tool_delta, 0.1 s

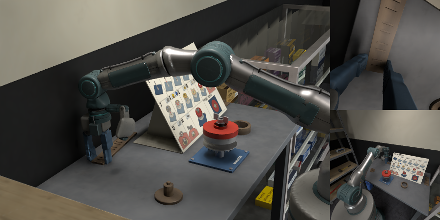R -195 706 1329, 9 99 -4, 92 -10 -37, 43. Base. Camera 719, 0 38 93, 100 1 0

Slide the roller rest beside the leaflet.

R502500500500500500497 B500500500
